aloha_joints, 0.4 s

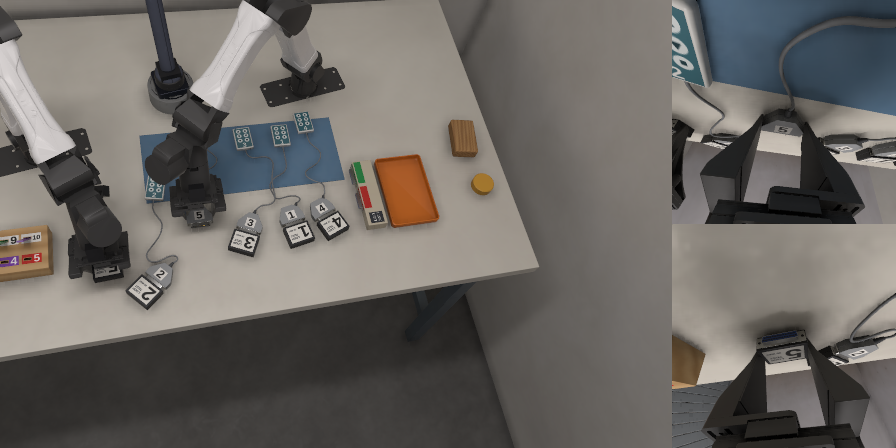R joints 14 -2 133 22 100 20, 360 -238 814, 46 -6 -88, 13 99 1, 54. L joints 58 23 102 33 112 43, 309 -37 814, 49 -9 -87, 19 98 0, 52. Camera 887 -165 1984, -35 30 -89, 39 91 15
[1.018, 0.407, 1.789, 0.572, 1.949, 0.752, 0.69, 0.251, -0.033, 2.326, 0.390, 1.742, 0.344, 0.72]

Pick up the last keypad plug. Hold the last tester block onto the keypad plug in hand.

[1.018, 0.378, 1.788, 0.615, 1.945, 0.755, 0.56, 0.260, -0.060, 2.306, 0.444, 1.743, 0.361, 0.59]
